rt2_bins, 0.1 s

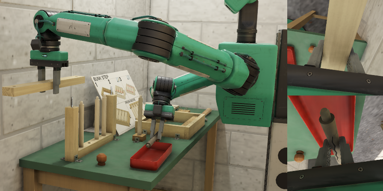R 363 152 85, 2 46 -89, -100 5 1, 17. L 647 463 288, 0 0 -100, 99 -13 0, 40. Camera 69 1591 475, 23 -96 -16, -97 -24 3

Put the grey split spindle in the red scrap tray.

0 129 128 122 128 128 128 255 128 128 128 128 128 128 186
